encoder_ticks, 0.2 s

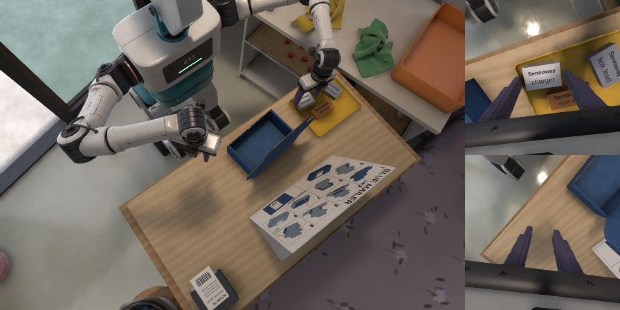R joints 125 38 -95 95 -61 104 -63, 424 -175 222, 0 0 -100, 84 54 0, 40. L joints 114 61 -108 100 -79 91 -155, 456 339 64, 0 0 -100, 22 98 0, 85. Torso joints 210. Base. Camera 682 -303 1113, -20 23 -95, 64 77 5
3471,2477,964,3128,1357,3226,1326,40,3340,2744,818,3186,1153,3083,280,85,210,0,0,2048

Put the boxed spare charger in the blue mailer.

3472,2477,964,3126,1358,3227,1325,40,3339,2746,787,3194,1145,3050,281,85,209,0,0,2048
